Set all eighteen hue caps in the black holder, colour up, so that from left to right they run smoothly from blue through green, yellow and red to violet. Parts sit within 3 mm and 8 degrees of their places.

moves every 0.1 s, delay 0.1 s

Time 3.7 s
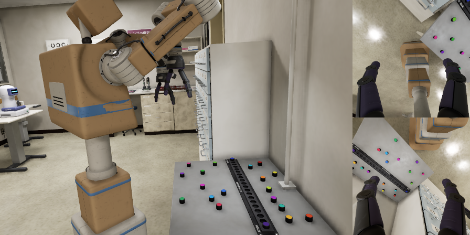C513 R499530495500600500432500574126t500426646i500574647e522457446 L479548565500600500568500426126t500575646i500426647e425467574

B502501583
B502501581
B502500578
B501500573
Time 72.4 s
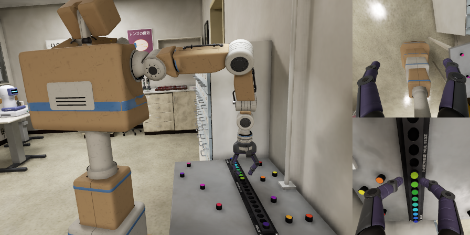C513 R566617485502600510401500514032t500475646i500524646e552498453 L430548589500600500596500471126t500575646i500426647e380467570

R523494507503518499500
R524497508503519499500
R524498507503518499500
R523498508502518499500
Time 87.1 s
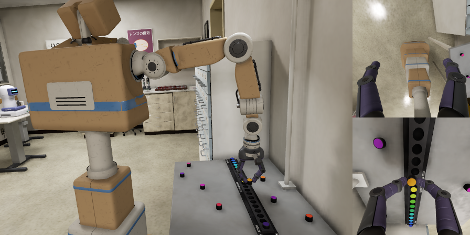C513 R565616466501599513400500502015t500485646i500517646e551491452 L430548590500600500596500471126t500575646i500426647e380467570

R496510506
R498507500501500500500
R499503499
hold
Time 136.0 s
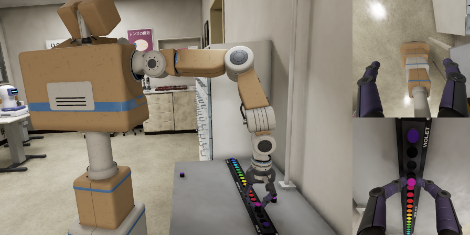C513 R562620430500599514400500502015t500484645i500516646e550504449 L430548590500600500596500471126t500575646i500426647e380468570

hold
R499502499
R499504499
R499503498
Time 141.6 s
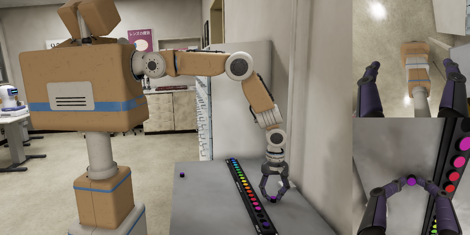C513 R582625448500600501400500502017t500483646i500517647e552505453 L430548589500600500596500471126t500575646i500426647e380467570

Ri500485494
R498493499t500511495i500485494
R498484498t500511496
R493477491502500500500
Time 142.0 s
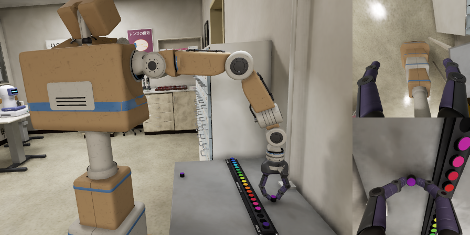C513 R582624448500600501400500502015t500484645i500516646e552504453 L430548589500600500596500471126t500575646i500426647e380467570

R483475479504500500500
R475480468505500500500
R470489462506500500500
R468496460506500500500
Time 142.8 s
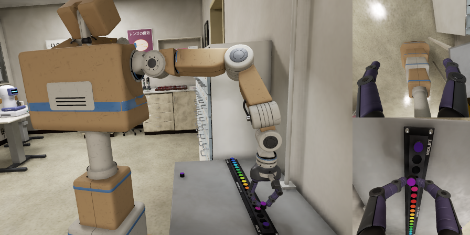C513 R564616424500599512400500502015t500484646i500516646e550503449 L430548589500600500596500471126t500575646i500426647e380467570

R494509496501500500500
R497507499
hold
hold
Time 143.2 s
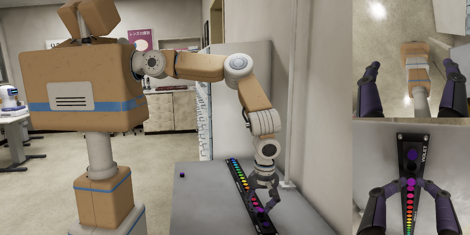C513 R562620422500599514400500503015t500484646i500516646e549510448 L430548590500600500596500471126t500575646i500426647e380468570

hold
hold
hold
R499498500
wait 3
R499501500
R499504501
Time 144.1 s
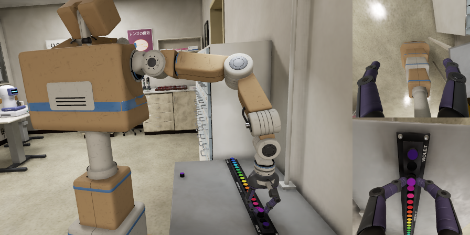C513 R562620423500599514400500503015t500484646i500516646e549510448 L430548589500600500596500471126t500575646i500426647e380468570

R498503500
R498501498
R499501498497500500500
R499503501495500500500
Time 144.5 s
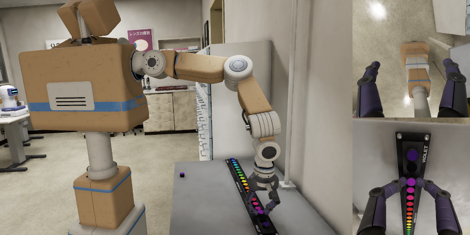C513 R562622422500599513400500502015t500484646i500516646e549511447 L430548589500600500596500471126t500575646i500426647e380468570

R499501502496500500500
hold
hold
hold
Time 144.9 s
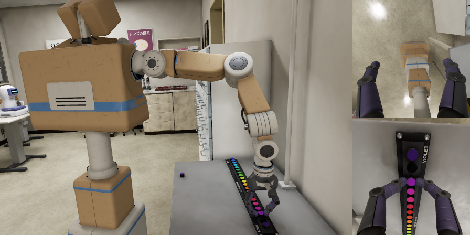C513 R562623423500600509400500502015t500484646i500516646e550509448 L430548589500600500596500471126t500575646i500426647e380468570

Rt500506498i500493498
Rt500499500i500499500
Rt500498500i500502500
Rt500496500i500504500
Rt500494500i500507500
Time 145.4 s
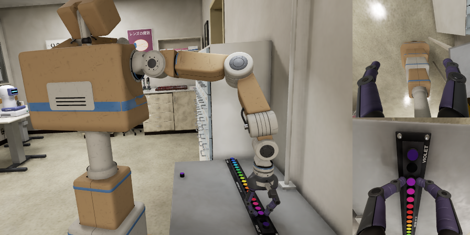C513 R562623423500600509400500503019t500481646i500517646e550509448 L430548589500600500596500471126t500575646i500426647e380468570

Ri500508500
Ri500507500
Ri500503500
R498493500i500500501
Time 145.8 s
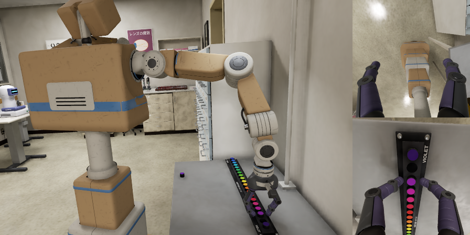C513 R562623423500600509400500503032t500476646i500525646e550509448 L430548589500600500596500471126t500575646i500426647e380468570

R497483502
R490478511i500499500
R479481526499500500500
R469488538
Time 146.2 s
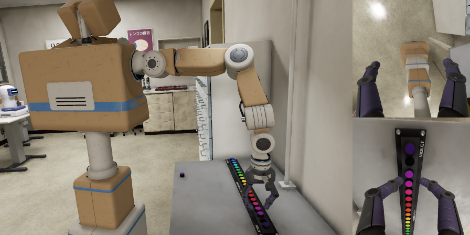C513 R560617426501600508400500503032t500476646i500524647e550502449 L430548589500600500596500471126t500575646i500426647e380468570

R466494542499500500500
R465497543499500500500
R465498544498500501500
R465499544
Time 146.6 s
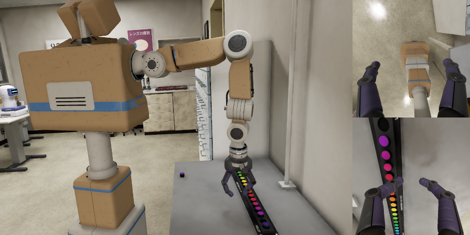C513 R546615444501600506400501503032t500476646i500524646e551491451 L430548590500600500596500471126t500575646i500426647e380468570

R466499542
R465499543499500500500
R464499544
R465499543499500501500
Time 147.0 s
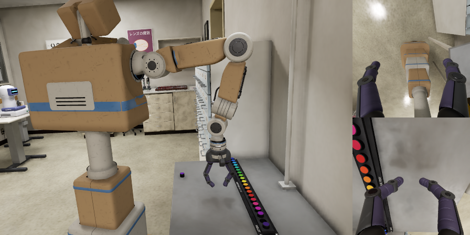C513 R533615462501600504400501503032t500476646i500524646e551491452 L430548589500600500596500471126t500575646i500426647e380467570

R466499542499500501500
R465499542498500500500
R465499541498500500500
R466499541
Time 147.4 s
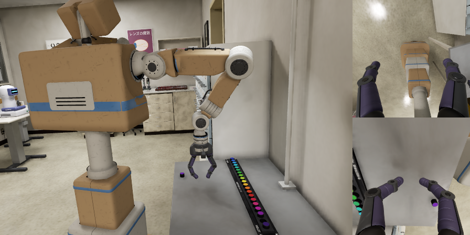C513 R519615481500600503400500503032t500476646i500524646e552502455 L430548589500600500596500471126t500575646i500426647e380467570

R465499543498500500500
R467500541e488560554
R468501540e484545566
R473504534498500499500e484528561
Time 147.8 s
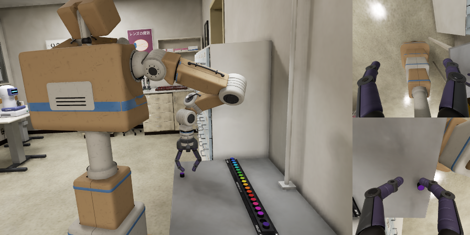C513 R505615499499600502400499503032t500476646i500524646e550527469 L430548590500600500596500471126t500575646i500426647e380467570

R482509522e487514543
R490509509e493506521
R496505502
hold
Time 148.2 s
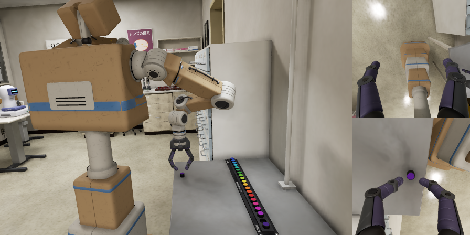C513 R499619508500600501400500503032t500476646i500524646e545535487 L430548590500600500596500471126t500575646i500426647e380467570

hold
hold
R499506499e500499500
R500513499e500498500
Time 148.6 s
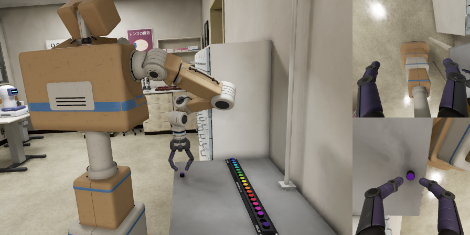C513 R499619508500600500400500503032t500476646i500524646e545535487 L430548589500600500596500471126t500575646i500426647e380467570

R500514499
R499510499500499500500
R499505498
R498501499500500500500
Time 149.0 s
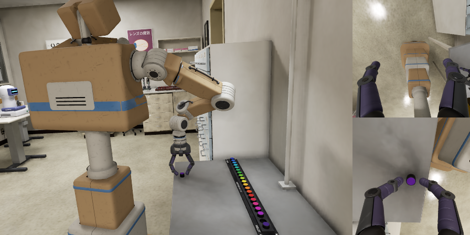C513 R499625507500600500400500502032t500476646i500524646e544535487 L430548589500600500596500471126t500575646i500426647e380467570

hold
hold
Rt500505500i500495500
hold
Rt500505500
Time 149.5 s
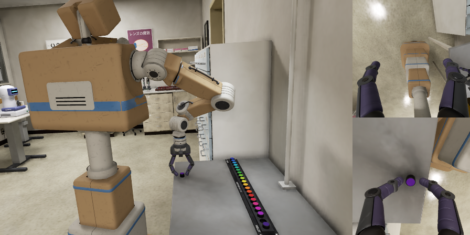C513 R499625507500600500400500503030t500477646i500523646e544536487 L430548590500600500596500471126t500575646i500426647e380467570

Rt500505500i500495500
Rt500505500
Rt500505500i500495500
Rt500502499i500496499
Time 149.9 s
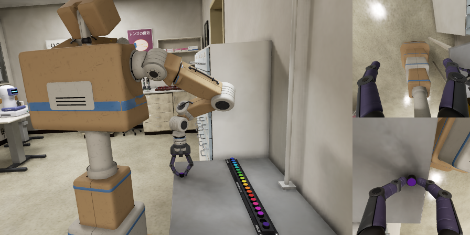C513 R499625507500600500400500503018t500483646i500518647e544536487 L430548589500600500596500471126t500575646i500426647e380467570

Rt500506497i500490496
Rt500510495i500484493
hold
R499497499t500511496i500484494
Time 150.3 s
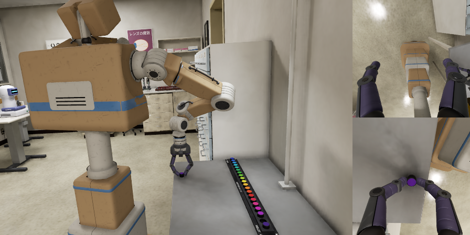C513 R499625507500600500400500503015t500485645i500517646e544536487 L430548590500600500596500471126t500575646i500426647e380467570

R500487498t500510496
R503477494501500500500
R512474481
R521479466501500500500
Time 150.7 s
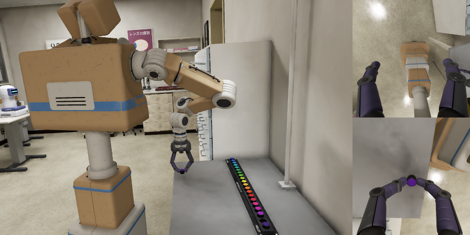C513 R500619506500600501400500503015t500485645i500517646e546533486 L430548590500600500596500471126t500575646i500426647e380467570

R528487456502500500500
R530495452
R532498453502500500500
R532498454503500500500
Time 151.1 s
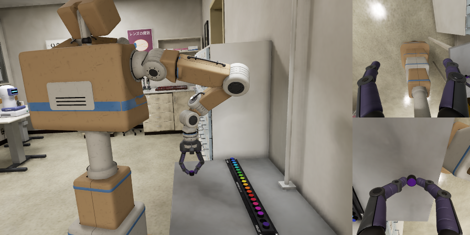C513 R512615488500600502400500503015t500485645i500517646e552518465 L430548589500600500596500471126t500575646i500426647e380467570

R533498454
R533498454503500500500
R534498452503500500500e493468483
R533498453503499499500
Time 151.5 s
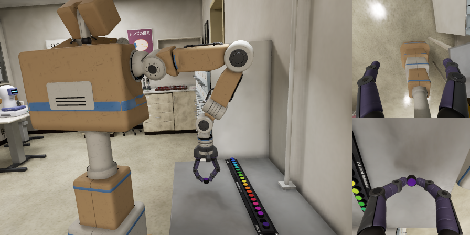C513 R525615469500600505400500503015t500485645i500517646e551497451 L430548590500600500596500472126t500575646i500426647e380467570

R532499453503500499500
R531499453502500500500
R532498453502500500500
R531498454502500500500
